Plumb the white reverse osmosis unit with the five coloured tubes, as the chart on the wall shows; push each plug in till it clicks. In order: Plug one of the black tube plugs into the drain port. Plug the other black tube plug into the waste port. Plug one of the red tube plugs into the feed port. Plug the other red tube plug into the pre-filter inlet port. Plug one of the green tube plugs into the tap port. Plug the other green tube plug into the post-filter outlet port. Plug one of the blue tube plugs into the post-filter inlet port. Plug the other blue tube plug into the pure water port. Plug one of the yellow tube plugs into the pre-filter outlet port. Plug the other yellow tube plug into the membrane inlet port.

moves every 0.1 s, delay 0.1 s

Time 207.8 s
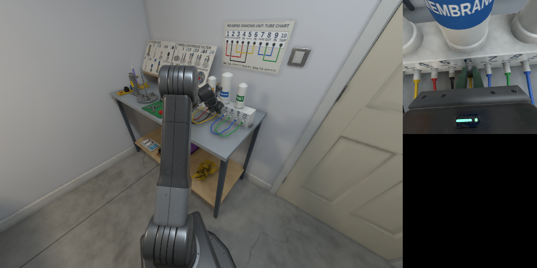C539 R528618455540578548577500437012e483535346

R499499497
R498499497
R499499497
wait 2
R499499497500500500516
hold
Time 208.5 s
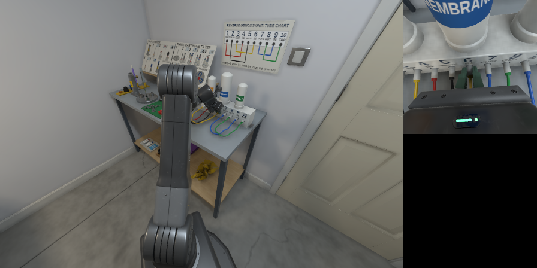C539 R527618454540577549578500437012e483534345

hold
hold
R499498498
hold
R498494496
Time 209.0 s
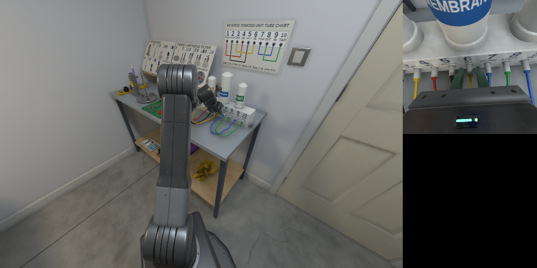C539 R527618454540577549578500437028e483534345

R493486491
R485476483
R477469475499500501500
R471466469
R468466466
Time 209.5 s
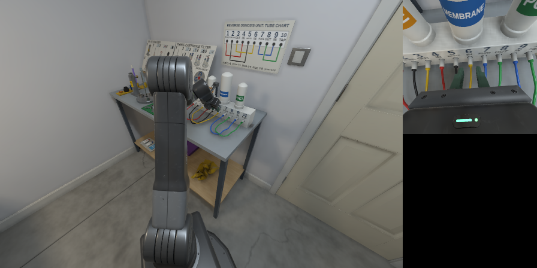C539 R520608446539578549578500437028e480528337

R467468464499500501540
R467469464498500501540
R468472466498501501540
R471476470499501501535
R477481476
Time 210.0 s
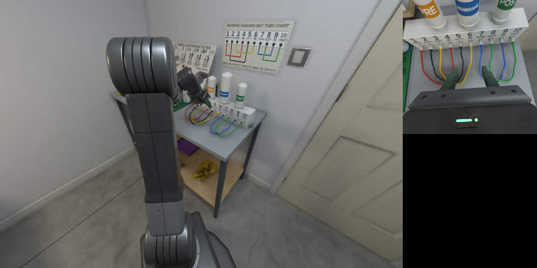C539 R503592428539579547577500437066e474518315

R484487482
R491492489
hold
R499499499
hold
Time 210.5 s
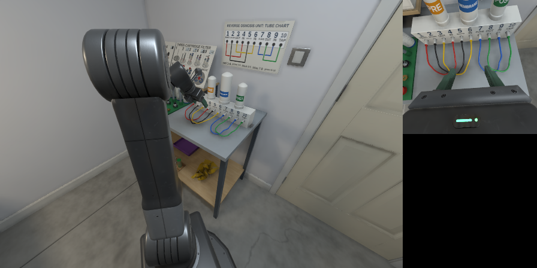C539 R497587422538579547577500436069e473515306

hold
hold
hold
hold
hold
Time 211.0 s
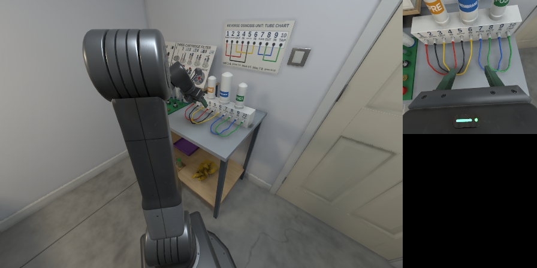C539 R497587422538580547577500436069e473515306

hold
hold
hold
hold
hold
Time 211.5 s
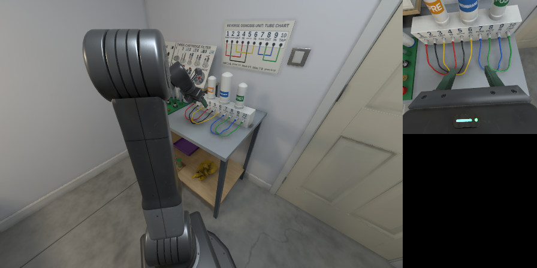C539 R497587422538580547577500436069e473515306

done
